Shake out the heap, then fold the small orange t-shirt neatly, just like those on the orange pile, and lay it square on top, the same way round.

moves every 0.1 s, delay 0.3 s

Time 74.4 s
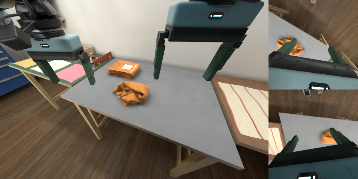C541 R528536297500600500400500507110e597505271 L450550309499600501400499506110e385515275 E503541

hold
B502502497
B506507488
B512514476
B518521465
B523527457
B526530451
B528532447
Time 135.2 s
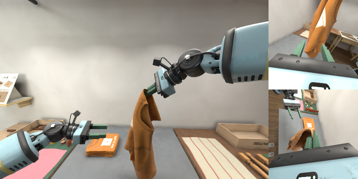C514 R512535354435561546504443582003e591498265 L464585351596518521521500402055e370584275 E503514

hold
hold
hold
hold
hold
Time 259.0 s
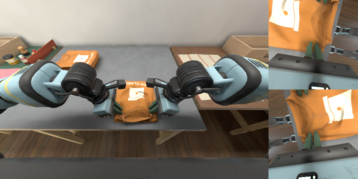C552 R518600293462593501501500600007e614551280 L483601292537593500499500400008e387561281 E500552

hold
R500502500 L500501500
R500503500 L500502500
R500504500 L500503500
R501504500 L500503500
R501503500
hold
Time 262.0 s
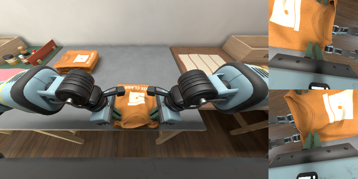C552 R518601286462593501501500600007e615552279 L483602286538593500499501400008e387562280 E500552

hold
R500502498 L500502498
R500502496 L500502496
R500501494 L500502493
R500501492 L500503491
R500502491 L500502490
R500502491 L500502490
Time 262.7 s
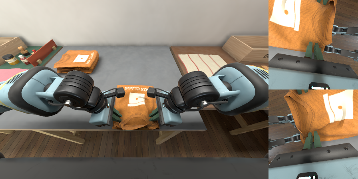C552 R518602285462593501501500600007e615553278 L483602284538593500499501400008e386562280 E500552

R500501491 L500502490
R500501490 L500502491
R500502491 L500503492
R500502494 L500502493
R500501496 L500502495
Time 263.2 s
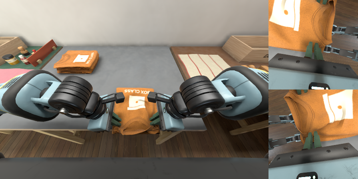C552 R518601281462593501501500600007e615553278 L483602280538593500499501400008e386562280 E500552

hold
hold
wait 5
R500493500 L499494499
R500483501500500500508 L498485500500500501507
R501473505502500502500 L497475504502500502500
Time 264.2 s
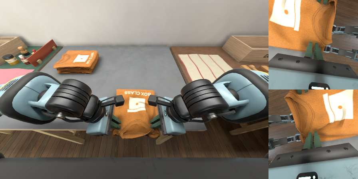C552 R518602278462593501501500600007e616553278 L483602278538593500499501400008e386563280 E500552

R502467510505499504518 L496468508505500502515
R506466516508499506500 L495465515508500503500
R509469521510499507505 L493468520509500504504
R510475520509499507500e519491481 L494474521508500504500
R508483517506500506500 L495482518506500503500
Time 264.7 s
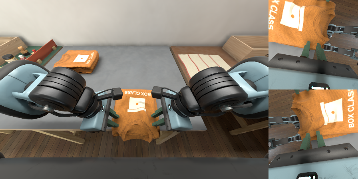C552 R518591280460591504501496600025e617548277 L482592280536593504500504400026e387556281 E500552

R504492509503500503500 L497491510504500501500
R501498503
L500500500500500500500
hold
hold
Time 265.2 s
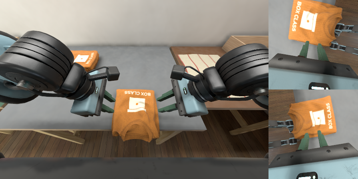C552 R523579289450585515501483599030e625545269 L479580289531594516499517401030e388548283 E500552

hold
hold
R500501499
hold
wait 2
B497500500
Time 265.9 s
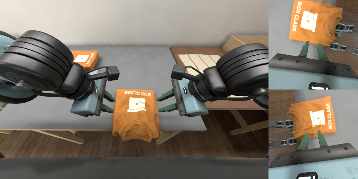C552 R523580289450585515501483599030e625545269 L479580289531594516499517401030e388548283 E500552

B487500499
B473500499
B459500498
B448501498
B442501498
B440501498
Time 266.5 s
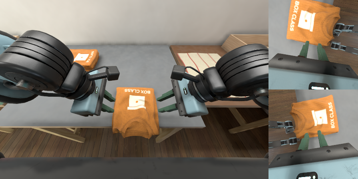C552 R523580289450586515501484599030e625545268 L479580288531594515499516401030e388547282 E500552

B442500497
B447500497
B455500498
B468501499
B481501499
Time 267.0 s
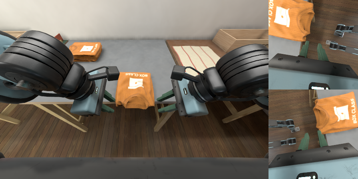C552 R523580289450585515501483599030e625545270 L479580289531594516499517401030e388548283 E500552

hold
hold
hold
hold
hold
